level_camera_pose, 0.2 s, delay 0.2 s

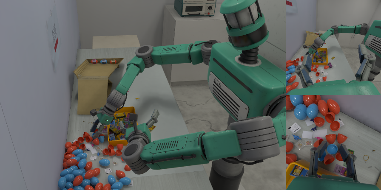R -226 959 1091, -52 82 -23, -40 0 92, 39. L 0 642 820, 1 7 100, 91 -41 2, 116. Base. Camera 995, 1 55 83, 100 -2 0
R444740523448582477460500592039 L500660455501507600591459502116 B500500500

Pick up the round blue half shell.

R443741522
